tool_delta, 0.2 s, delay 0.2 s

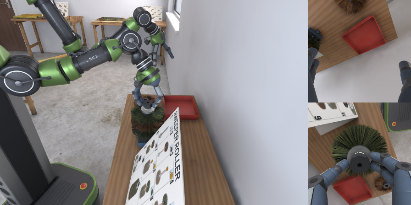R -14 389 603, -1 100 1, -92 -1 38, 40, tips 0 -29 145, 12 28 146, -12 28 147. L 58 326 916, 29 93 -24, 63 0 78, 126, tips 0 85 140, 12 -84 141, -12 -84 141. Base. Camera 601, 2 54 84, 100 -3 0

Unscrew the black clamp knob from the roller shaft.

R500499500501500615494t500503500i500496500m500496500 L500500500t500500500i500499500m500499500 B500500500
